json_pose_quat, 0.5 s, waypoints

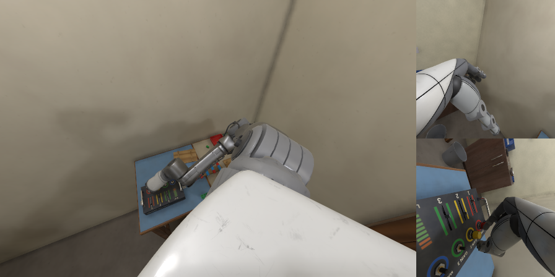R 513 -188 85, 53 -14 -84, 25 97 0, 15, tips 15 28 134, 16 73 135, 7 46 75, -11 43 70. L 281 418 756, 50 -55 -67, -80 -60 -11, 104, tips 9 10 133, 25 -112 135, 7 -113 135, -11 -113 131. Base. Head -58 47. Camera 95 -66 822, 36 -57 -74, -84 -54 0
{"right": {"position": [0.513, -0.188, 0.085], "rotation": [0.281, 0.121, 0.951, -0.037], "gripper": 0.015, "thumb": [0.015, 0.028, 0.134], "index": [0.016, 0.073, 0.135], "middle": [0.007, 0.046, 0.075], "ring": [-0.011, 0.043, 0.070]}, "left": {"position": [0.281, 0.418, 0.756], "rotation": [0.137, 0.807, -0.429, 0.383], "gripper": 0.104, "thumb": [0.009, 0.010, 0.133], "index": [0.025, -0.112, 0.135], "middle": [0.007, -0.113, 0.135], "ring": [-0.011, -0.113, 0.131]}, "base": [0.000, 0.000, 0.000], "head": [-1.004, 0.828]}

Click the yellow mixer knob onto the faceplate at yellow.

{"right": {"position": [0.513, -0.187, 0.085], "gripper": 0.008, "thumb": [0.016, 0.034, 0.134], "index": [0.017, 0.068, 0.135], "middle": [0.007, 0.047, 0.080], "ring": [-0.011, 0.043, 0.071]}}
